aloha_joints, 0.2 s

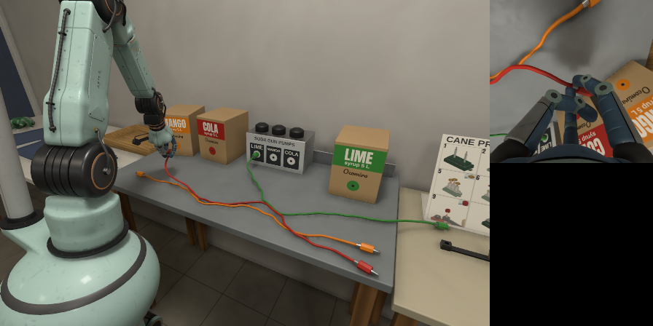R joints -24 15 128 -4 10 -2, 404 195 100, 30 17 -94, 82 46 35, 18, tips 0 28 100, 11 5 148, -11 4 148. Torso joints 286. Base. Camera -274 -561 532, 78 45 -44, 49 -87 -2
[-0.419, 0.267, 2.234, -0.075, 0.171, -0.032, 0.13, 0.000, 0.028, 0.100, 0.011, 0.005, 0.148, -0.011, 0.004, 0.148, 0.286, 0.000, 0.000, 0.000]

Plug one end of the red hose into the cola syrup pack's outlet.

[-0.356, 0.265, 2.207, -0.201, 0.198, 0.186, 0.02, 0.000, 0.028, 0.101, -0.003, 0.001, 0.141, 0.004, 0.002, 0.141, 0.286, 0.000, 0.000, 0.000]
